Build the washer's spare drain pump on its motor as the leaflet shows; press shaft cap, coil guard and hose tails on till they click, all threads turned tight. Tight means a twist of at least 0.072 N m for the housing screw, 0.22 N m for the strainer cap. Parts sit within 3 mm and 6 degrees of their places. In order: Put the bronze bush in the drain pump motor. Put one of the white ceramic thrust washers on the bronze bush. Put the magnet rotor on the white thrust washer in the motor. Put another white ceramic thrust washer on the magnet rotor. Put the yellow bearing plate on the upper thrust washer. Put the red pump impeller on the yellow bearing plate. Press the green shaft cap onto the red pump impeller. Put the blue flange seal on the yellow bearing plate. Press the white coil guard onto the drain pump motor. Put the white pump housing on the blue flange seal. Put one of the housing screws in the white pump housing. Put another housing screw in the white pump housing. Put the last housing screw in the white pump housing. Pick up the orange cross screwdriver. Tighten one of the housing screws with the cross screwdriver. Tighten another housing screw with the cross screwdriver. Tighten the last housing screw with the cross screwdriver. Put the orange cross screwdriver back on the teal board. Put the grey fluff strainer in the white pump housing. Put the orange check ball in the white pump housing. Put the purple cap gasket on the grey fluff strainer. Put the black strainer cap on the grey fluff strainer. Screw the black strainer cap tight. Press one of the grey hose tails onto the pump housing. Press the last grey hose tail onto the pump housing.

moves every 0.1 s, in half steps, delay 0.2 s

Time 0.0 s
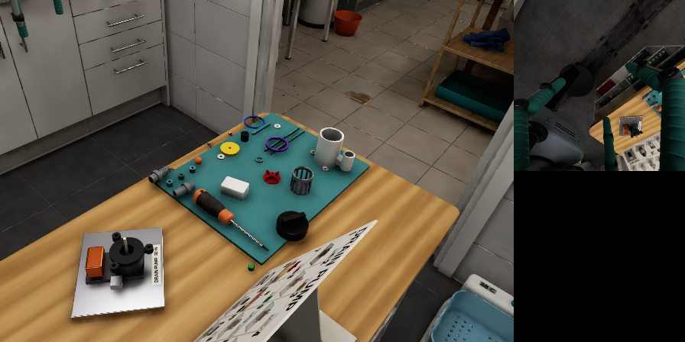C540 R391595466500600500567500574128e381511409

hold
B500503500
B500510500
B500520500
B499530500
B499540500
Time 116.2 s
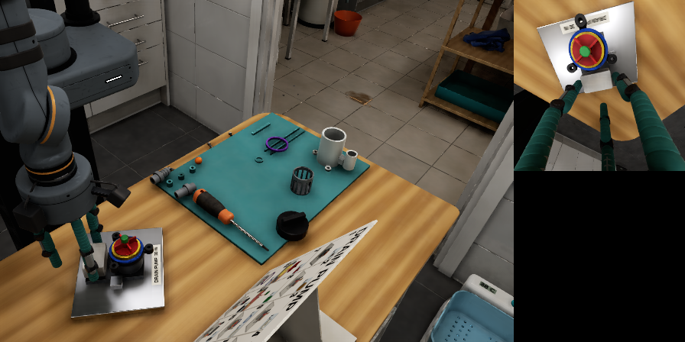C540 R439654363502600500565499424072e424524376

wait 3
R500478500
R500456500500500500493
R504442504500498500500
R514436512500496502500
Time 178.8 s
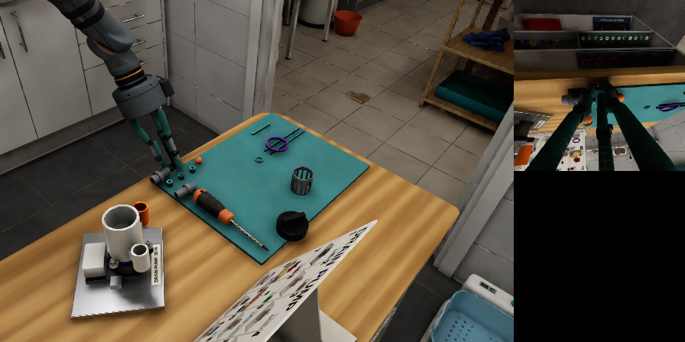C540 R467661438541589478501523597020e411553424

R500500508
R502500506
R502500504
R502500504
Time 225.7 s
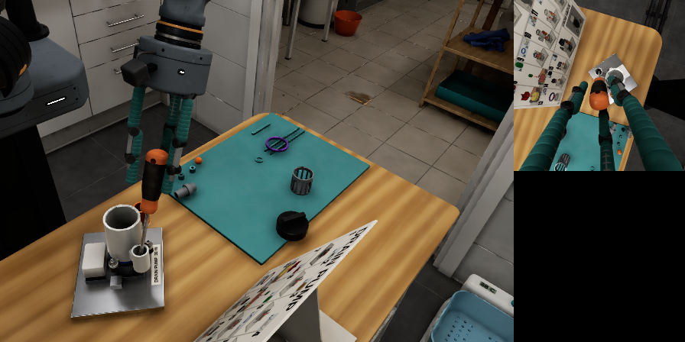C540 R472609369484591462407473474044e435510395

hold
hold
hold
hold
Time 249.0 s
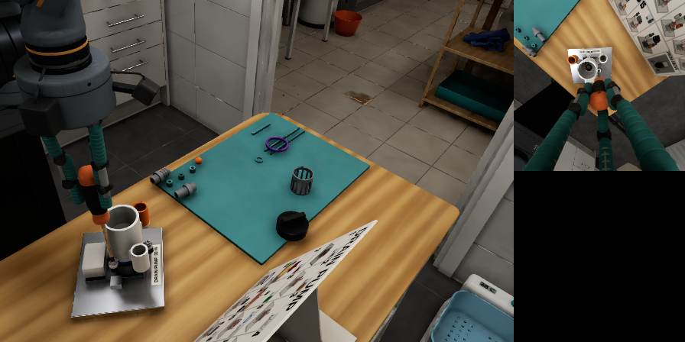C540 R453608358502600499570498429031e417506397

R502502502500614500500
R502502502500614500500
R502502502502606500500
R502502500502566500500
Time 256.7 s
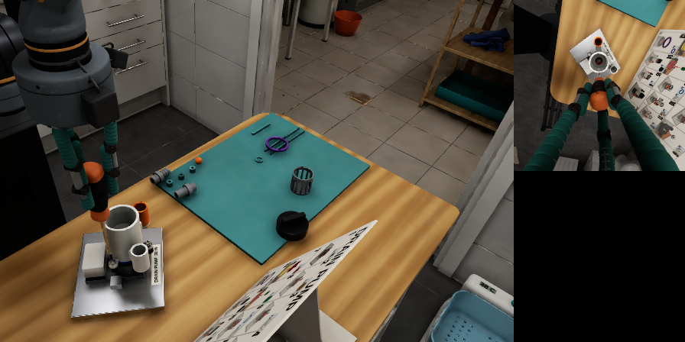C540 R453606358501600501589498546031e413506391

R502500500502386500500
R500500502502388500500
R500500500500388500500
R502498500500388498500
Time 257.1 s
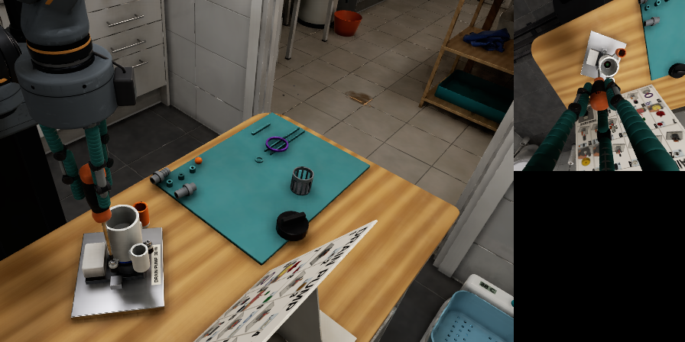C540 R454606358500600502523498597031e411506387

R502498502500386500500
R500500502500386500500
R500502500500394500500
R500508500500436500500
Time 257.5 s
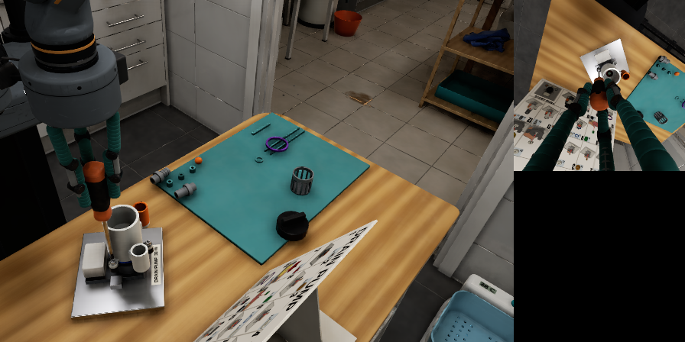C540 R454606358499600501440498580031e410506383

R500514500500488500500
R500512500500546500500
R498504500502590500500
R498502500502610500500
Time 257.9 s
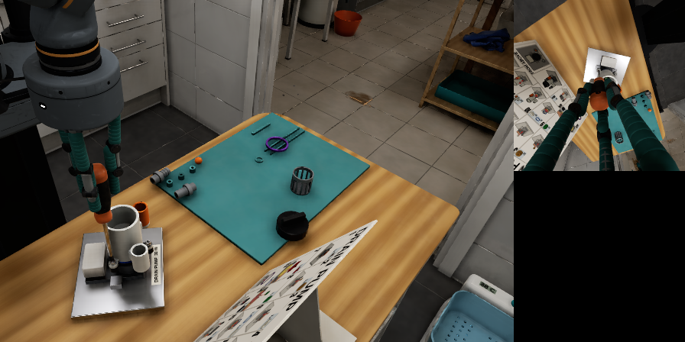C540 R454608358498600500410498543031e410506381

R500502500500614502500
R500502500500612502500
R498502500500612500500
R496502500502614500500
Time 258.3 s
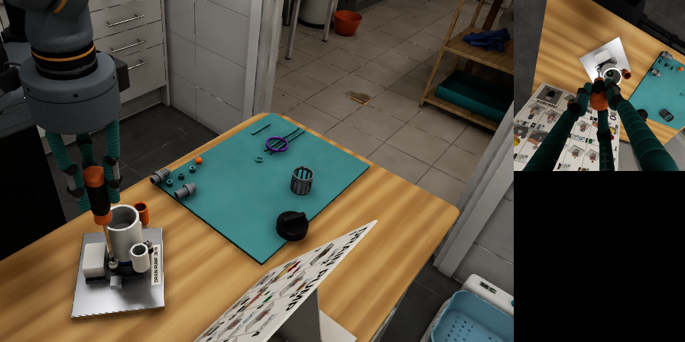C540 R454608358499600502466498594031e411506383

R498502500502614500500
R500502500502614502500
R500502502500614502500
R498502502500612502500
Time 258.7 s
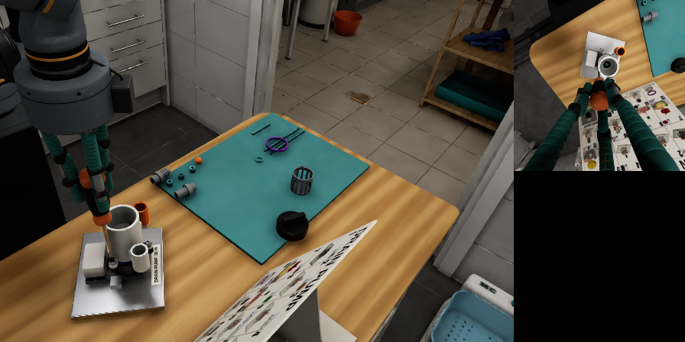C540 R453608357502600502549498587031e411506387

R498502502500612502500
R498502502502614502500
R498502502502612502500
R500502502500612502500
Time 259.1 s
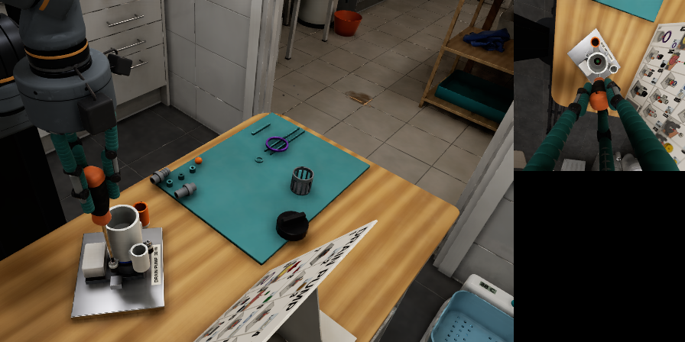C540 R453608358502600500598498518031e414506392

R500502502500614502500
R500502502502612502500
R500502502502612502500
R500502502502612502500
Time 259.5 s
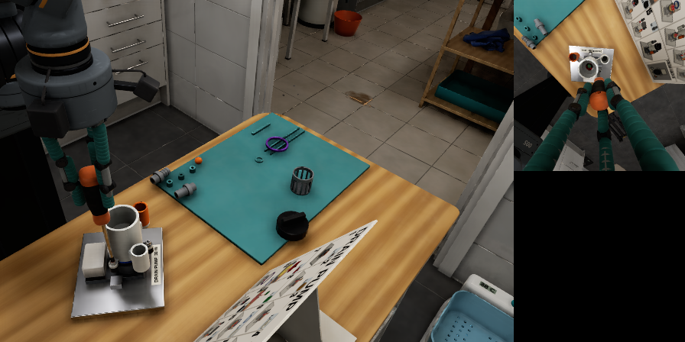C540 R453608358502600499577498437031e417506397

R502502502500614502500
R502502502500612502500
R502502502502604500500
R500502500502566500500
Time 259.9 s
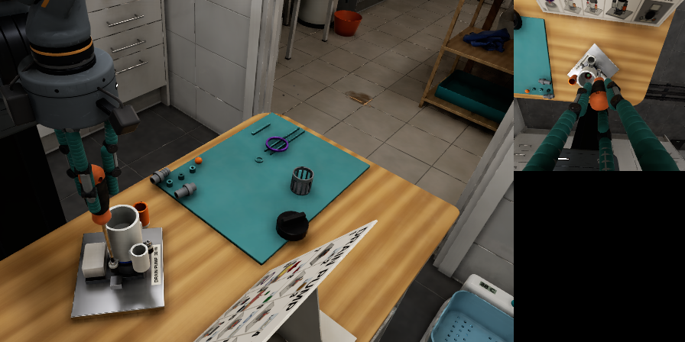C540 R454608358500600498502498400031e421506400

hold
hold
hold
R500494502
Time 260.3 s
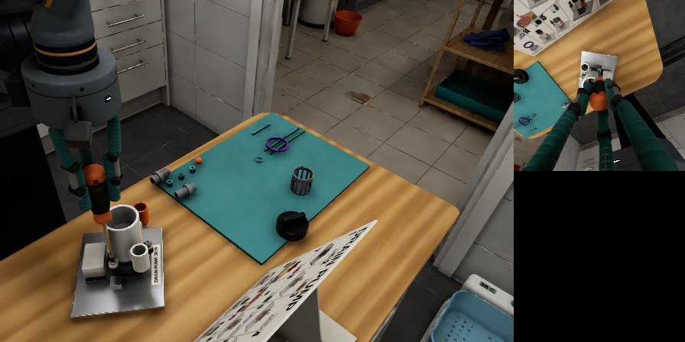C540 R454608358499600498453498412031e423506401

R500488502500490500500
R500488500500450500500
R500494498500410500500
R498500498500390500500
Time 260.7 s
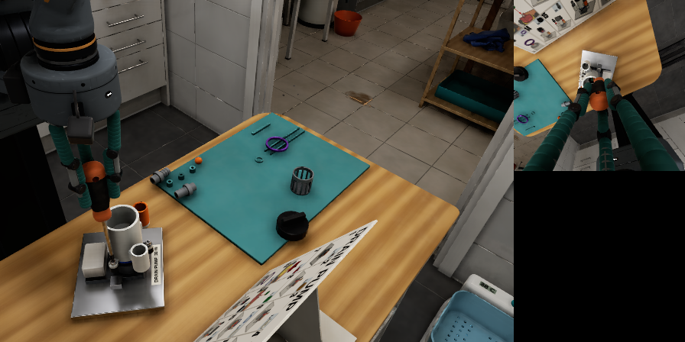C540 R454607358499600498460498408031e423506402

R498500498500386500500
R498498500500388500500
R498500500502388500500
R500500498502388498500
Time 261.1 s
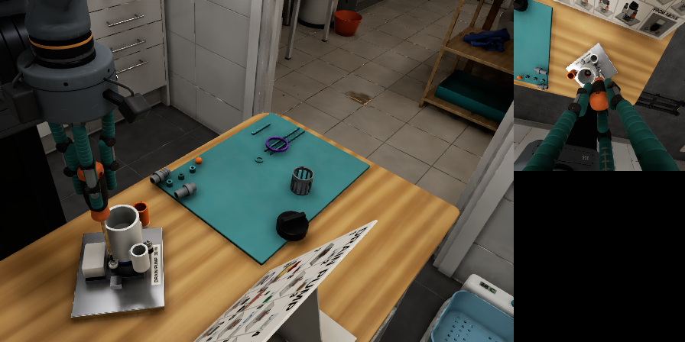C540 R453606358500600498541498409031e419506400

R500500498502386498500
R500500498500386498500
R500500500500388500500
R500500500500388500500
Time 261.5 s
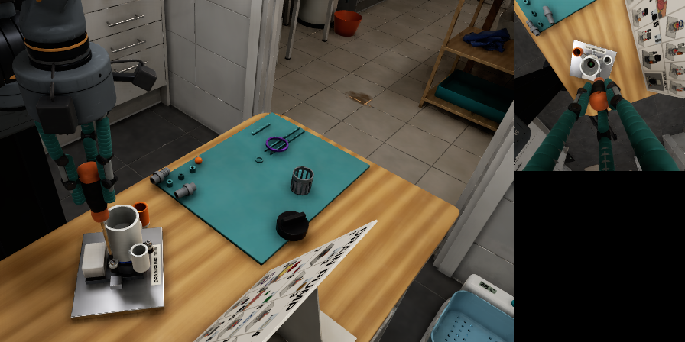C540 R453606358502600500596498472031e416506396

R502500498500386500500
R502498498502386498500
R500498498502386500500
R500500500500388500500
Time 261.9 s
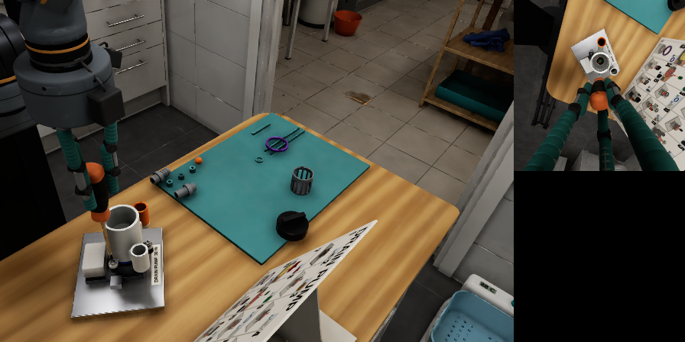C540 R453606358501600501583499556031e413506392

R502502500500388500500
R502500500500388498500
R502498500502388498500
R500498502502388500500
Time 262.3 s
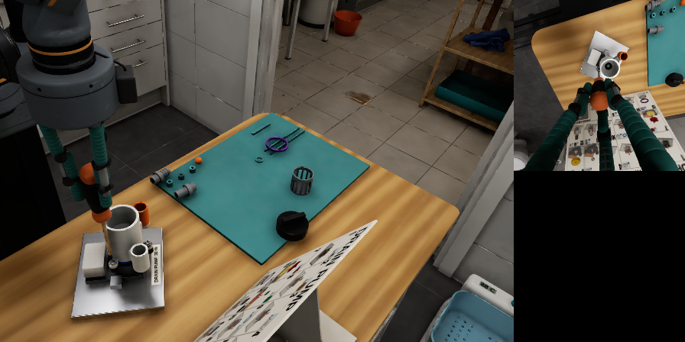C540 R454606358499600502511498599031e411506387

R500500502500388500500
R502500500500386498500
R500502500500394498500
R500510500500436500500
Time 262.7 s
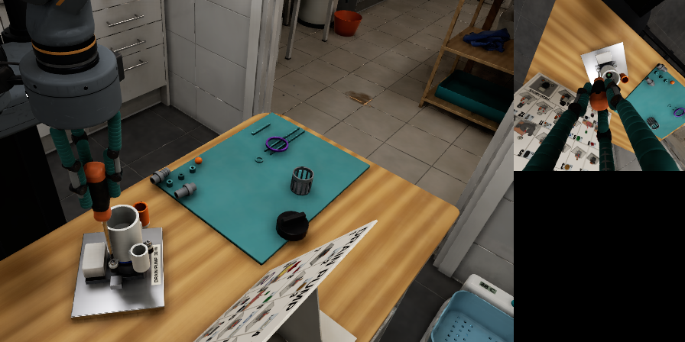C540 R454606358498600502432498573031e410506383

R500514502500478500500
R500510502
hold
hold
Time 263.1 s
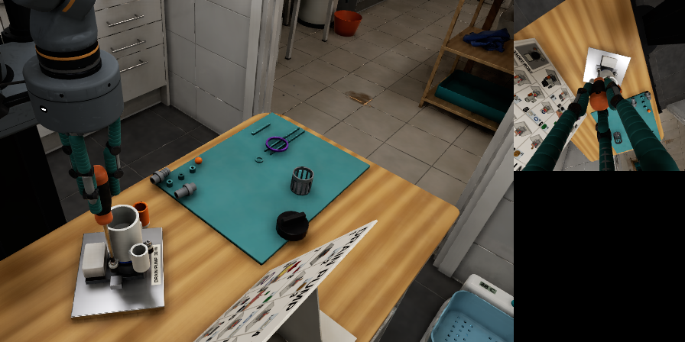C540 R454608358498600501409498540031e410506381

hold
R500504500502544502500
R500504500502588500500
R500504500500604500500
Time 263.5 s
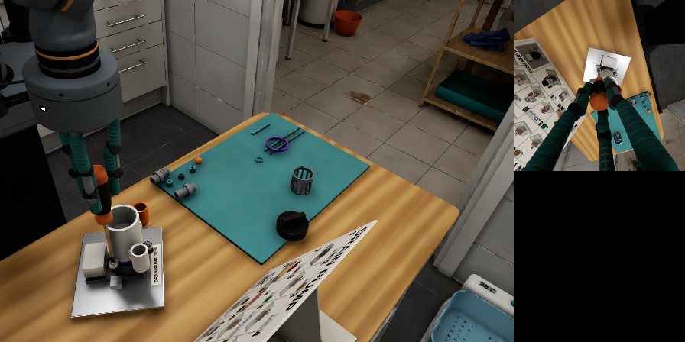C540 R454608358498600501410498544031e409506381

R500504500502604502500
R500504498502604502500
R498504500502606500500
R496504500500606500500
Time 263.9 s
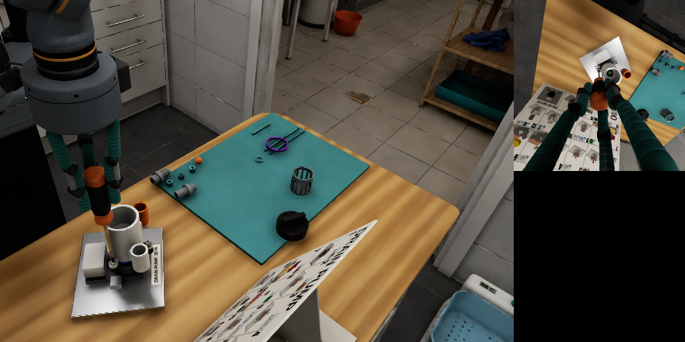C540 R454608357499600502466498594031e411506383

R498504502500606502500
R500504500502604502500
R498504500502604502500
R498504502500606500500
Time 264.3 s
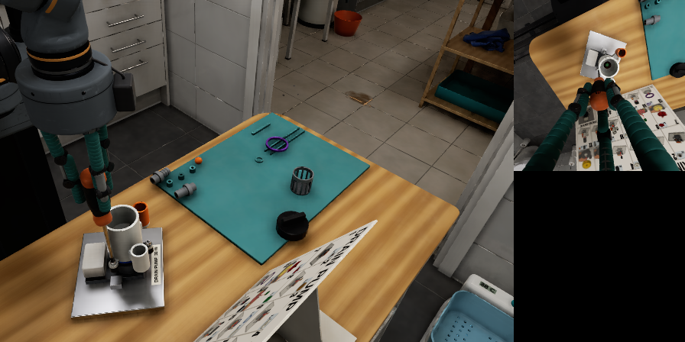C540 R454608357501600502543498590031e412506386

R498504502500604502500
R498504502502604502500
R498504502502604502500
R498504502500606500500
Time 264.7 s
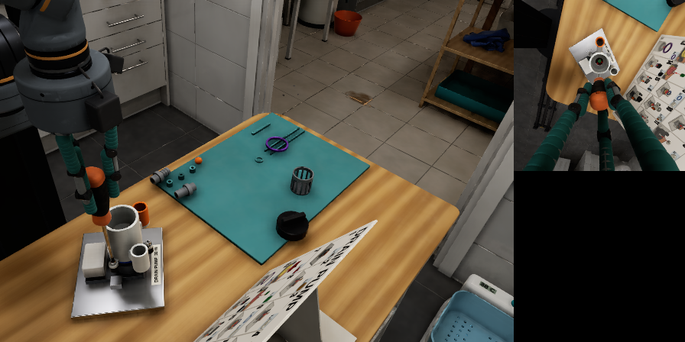C540 R454608358502600501594498534031e413506390

R498504504500602502500
R500504502502582502500
R500504502502562502500
R500504502502554500500
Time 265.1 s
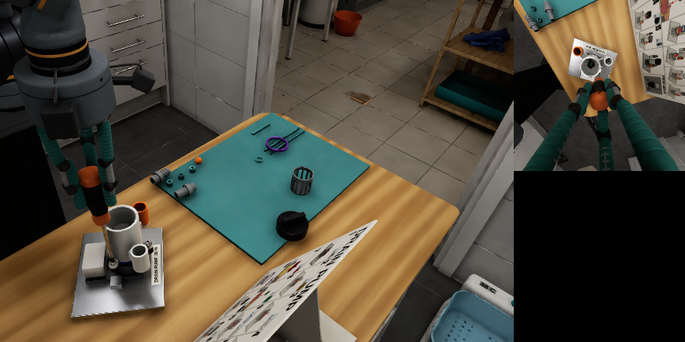C540 R453608358502600499592498460031e416506395

R500504502500552500500
R500504502500552502500
R500504502502550502500
R500504500502552500500
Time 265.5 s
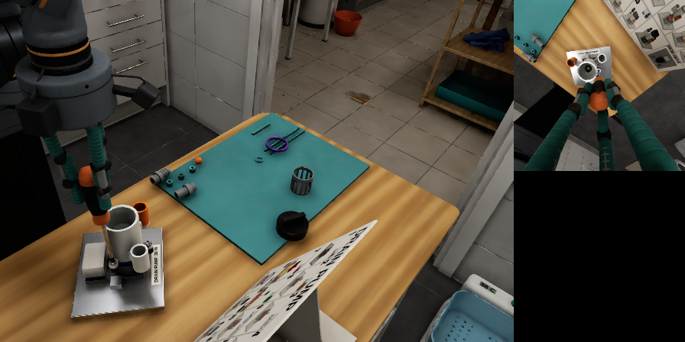C540 R453608358502600498568498427031e418506397

R500504502502552500500
R500504502500552500500
R500504502500552502500
R500504502502552500500
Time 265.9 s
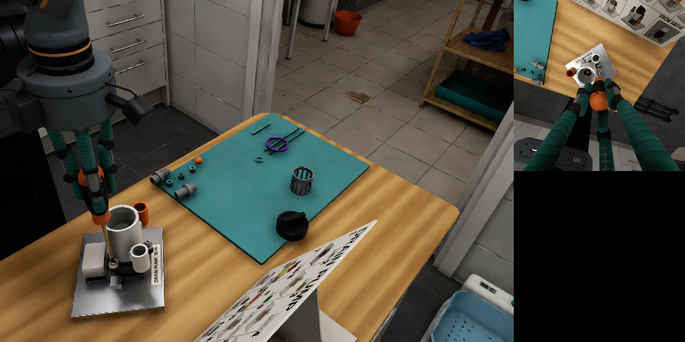C540 R453608358501600498536498407031e419506398

R500504500502552500500
R500504502502552500500
R502504502500552502500
R502504502500552502500
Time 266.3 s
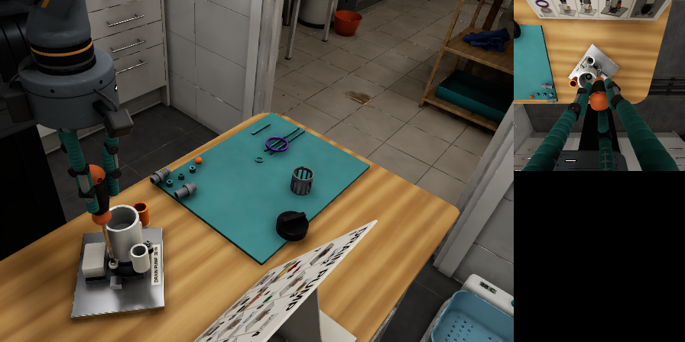C540 R453608358501600498499498400031e421506400

R500504500502550500500
R500504500502538500500
R500504500500526500500
R500504502500520500500
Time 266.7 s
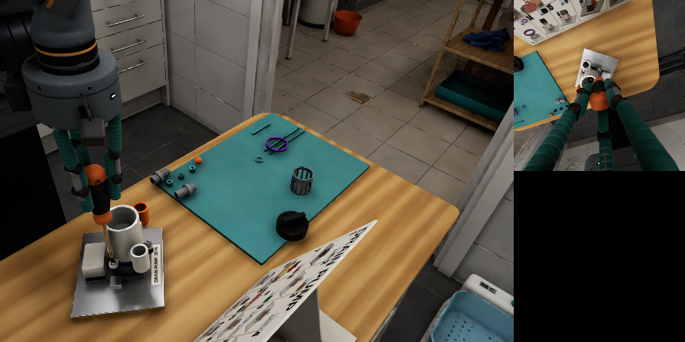C540 R454608358500600498464498407031e423506401

R502500500500496500500
hold
hold
hold
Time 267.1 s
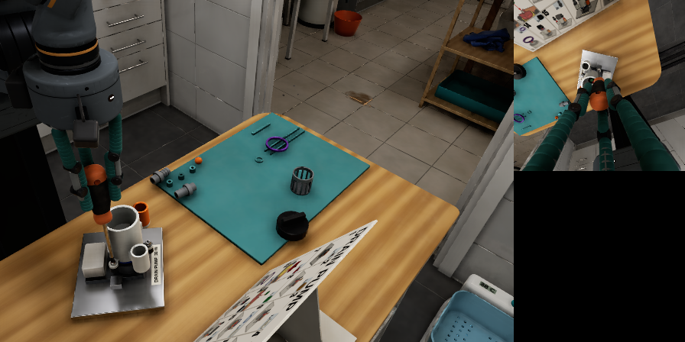C540 R454608358499600498460498408031e423506401

hold
R500500500500494498500
R498500500500490498500
R498492500500494498500
